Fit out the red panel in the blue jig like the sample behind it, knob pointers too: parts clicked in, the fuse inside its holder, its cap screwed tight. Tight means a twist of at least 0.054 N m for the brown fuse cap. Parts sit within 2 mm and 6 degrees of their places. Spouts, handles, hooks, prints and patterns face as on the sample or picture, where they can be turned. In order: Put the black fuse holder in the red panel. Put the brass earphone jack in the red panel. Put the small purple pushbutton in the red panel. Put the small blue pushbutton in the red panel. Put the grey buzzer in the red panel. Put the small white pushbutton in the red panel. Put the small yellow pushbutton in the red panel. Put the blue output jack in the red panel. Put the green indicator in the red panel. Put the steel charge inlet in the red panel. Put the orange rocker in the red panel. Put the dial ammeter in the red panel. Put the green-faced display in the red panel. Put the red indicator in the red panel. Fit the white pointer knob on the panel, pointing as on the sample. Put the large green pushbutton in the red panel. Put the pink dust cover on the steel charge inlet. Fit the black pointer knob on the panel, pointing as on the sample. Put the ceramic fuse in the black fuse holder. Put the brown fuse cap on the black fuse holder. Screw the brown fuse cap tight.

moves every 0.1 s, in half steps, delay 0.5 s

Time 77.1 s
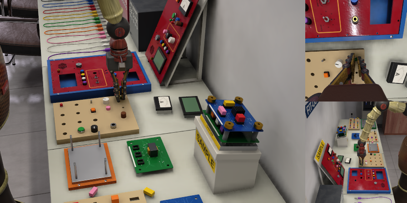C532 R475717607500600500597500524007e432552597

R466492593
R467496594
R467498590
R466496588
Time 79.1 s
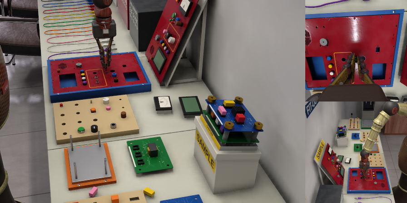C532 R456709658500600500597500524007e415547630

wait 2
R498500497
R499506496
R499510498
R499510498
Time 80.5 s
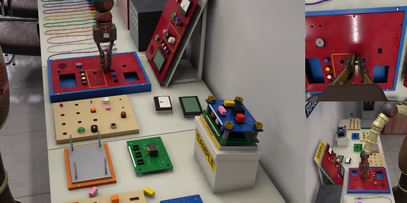C532 R456713658500600500597500524007e416551630

R499522498
R498530497
R498532497
hold
R498520497
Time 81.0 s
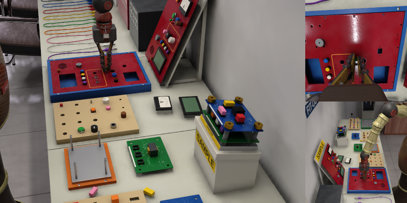C532 R456714659500600500597500524007e416552631

R496508498
R496500498
R496494498
R498492497
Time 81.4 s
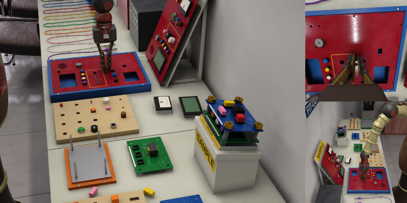C532 R457714659500600500597500524007e417553631

hold
hold
R496492498502500499510
R497492499500500500509
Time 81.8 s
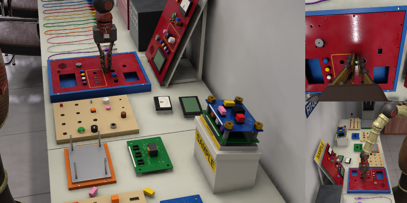C532 R457714659500600500597500524007e416552631

hold
R499492498
hold
hold
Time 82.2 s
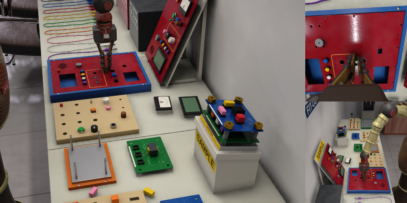C532 R457714659500600500597500524007e416551631

R498490497
R498476494
R501468473
R506472441
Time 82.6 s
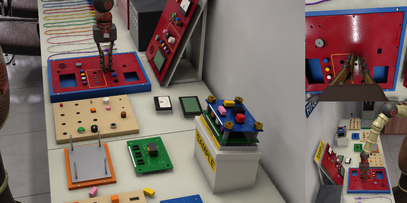C532 R457713659500600500597500524016e416551631

R510482414500500500512
R513488402
R514494399
R512496400
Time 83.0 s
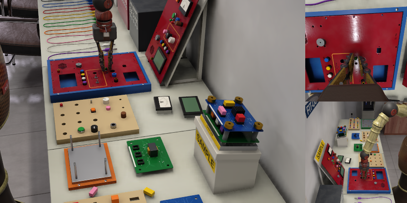C532 R457710658500600500597500524016e415547628

R511496398
R511496398
R511496398
R513498397
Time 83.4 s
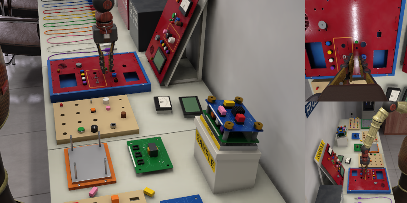C532 R460707639500600501597499524016e419543616

R513496397
R514496399
R514496399
R514498399
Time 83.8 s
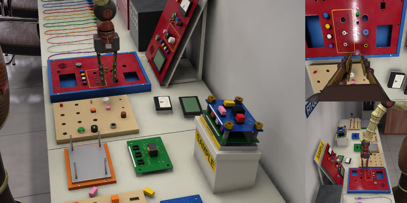C532 R463707617500600501597500524028e423542601

R513500397
R513502397
R511504406
R511506420
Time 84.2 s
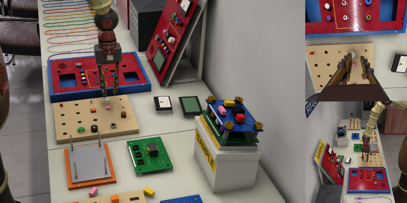C532 R466707595500600501597500524028e426541586

R507510439
R504514463
R500512483
R499504496
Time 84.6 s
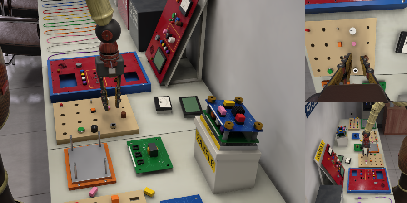C532 R470708572500600501597500524028e428543571

hold
hold
hold
R497514499502500499500
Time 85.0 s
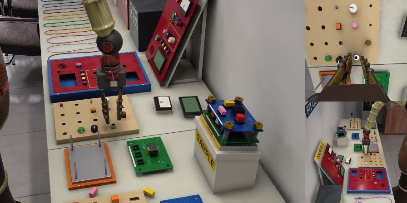C532 R471711561500600500597500524028e429546565

R497530499502500499472
R497528499
R500514500
R497504499
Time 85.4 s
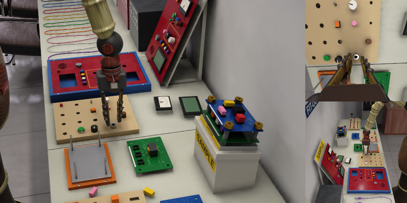C532 R471711561500600500597500524028e429546565

hold
hold
hold
hold
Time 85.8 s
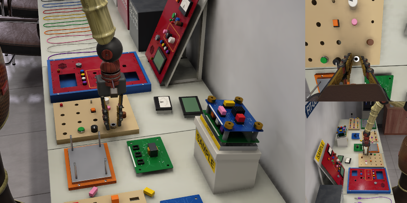C532 R472717561501600500597499524028e432551564

hold
R499480498
R498460501
R493434512
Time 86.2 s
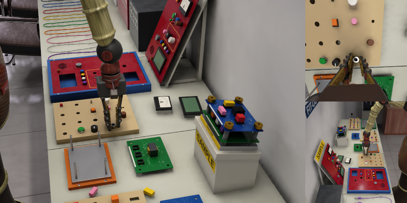C532 R471717561501600500597499524019e432551564

R489422529
R480442559
R473474588
R471494604
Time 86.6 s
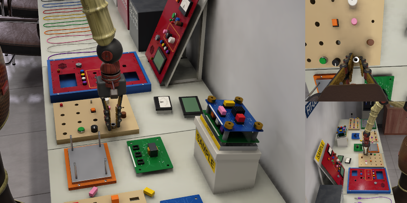C532 R472715561501600500597499524018e430548564

R472496606
R468496603
R466498600
R466498600
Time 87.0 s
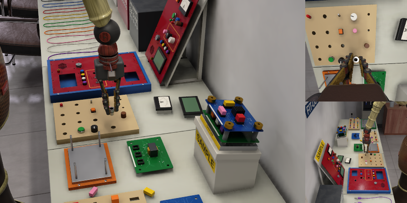C532 R468702570501600500597499524018e424537573

R468496603
R470496602
R470498602
R470498602
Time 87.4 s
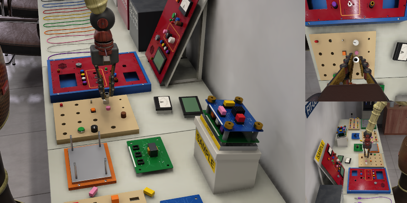C532 R463702591501600500597499524018e422536586

R470496602
R470496602
R471498599
R472506587
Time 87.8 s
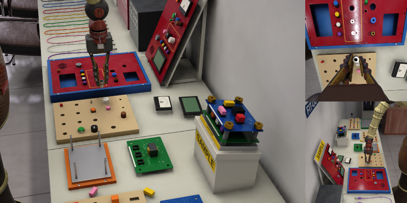C532 R455702616501600500597499524018e417536605

R478516571
R486524541
R497526517
R498516501
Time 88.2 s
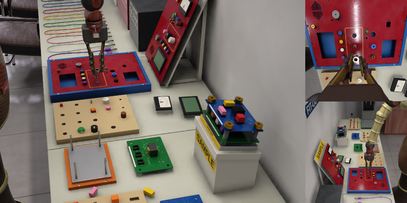C532 R449702639501600500597499524018e411537620

hold
hold
hold
R497502499
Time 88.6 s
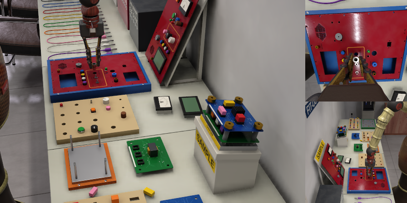C532 R445706652501600500597499524018e409541627

R499506498
R499508498
R499510498
R498514497
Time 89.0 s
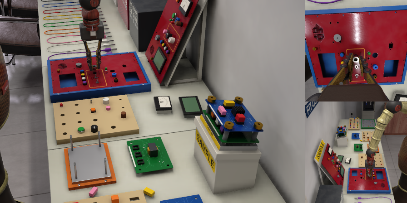C532 R445708653501600501597499524018e410543628

R498516497500500500500
R498508497
hold
hold
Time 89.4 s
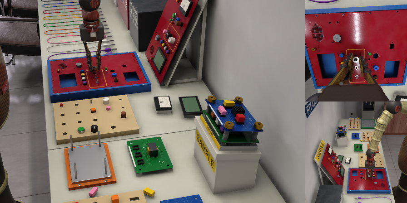C532 R445710653501600501597499524018e411545628

R499506498
R499514498
R499522498
R499530498
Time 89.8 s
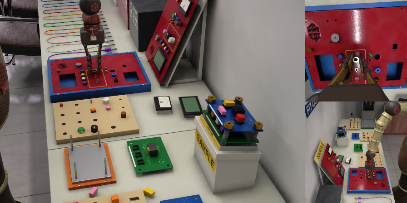C532 R445713653500600500597499524018e412547629

R499530498
hold
R498518497
R498506497
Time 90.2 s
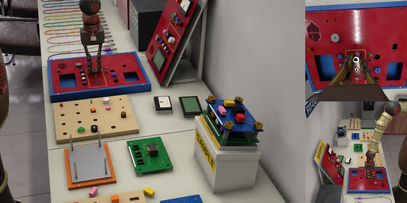C532 R445714653501600501597499524018e412548629

R498498497
R498492497
Re508494512
hold
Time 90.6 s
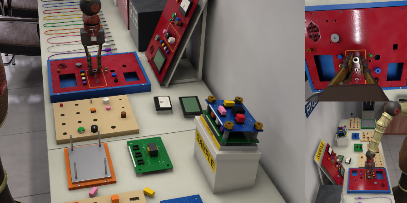C532 R445714653500600500597500524018e413549629

hold
R496490498
R496490498499500498510
R497492499499500498507
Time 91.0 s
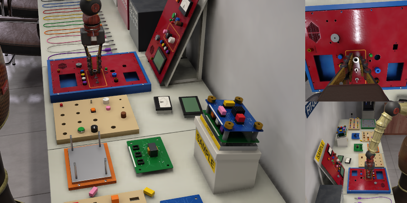C532 R445714653500600500597500524018e413547629

hold
hold
hold
hold
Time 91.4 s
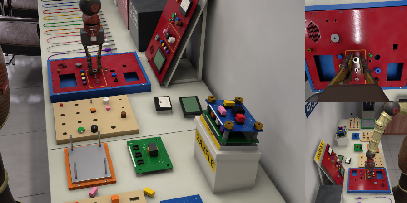C532 R445714653501600500597499524018e412547630

R498496497
R499482496
R500468486
R501466456
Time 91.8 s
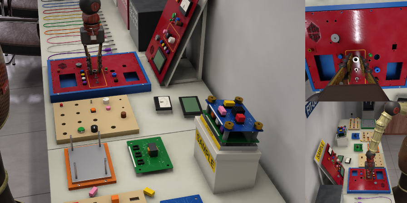C532 R445713653501600500597499524025e412547630

R502472421
R504482403
R507492396
R508498393
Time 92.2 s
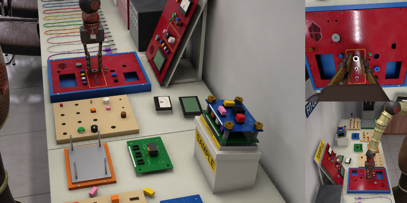C532 R445710652501600500597499524025e411544628

R506498395
R507496396500500500500
R506496395
R505498393
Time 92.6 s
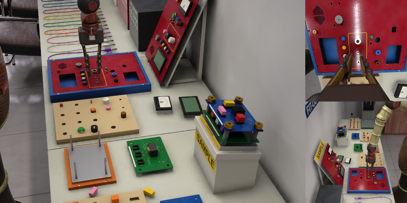C532 R447706632501600500597499524025e415539616

R504500396
R505508407
R505514425
R501520451
